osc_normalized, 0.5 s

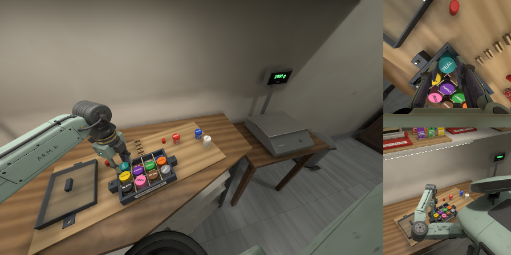R 632 81 904, 0 1 -100, 74 -67 0, 37. Base. Camera 232 -38 1354, 69 -34 -64, -44 -90 0

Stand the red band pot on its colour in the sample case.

[0.000, 0.000, 0.000, 0.000, -0.004, 0.001, 0.16, 0.000, 0.000, 0.000]
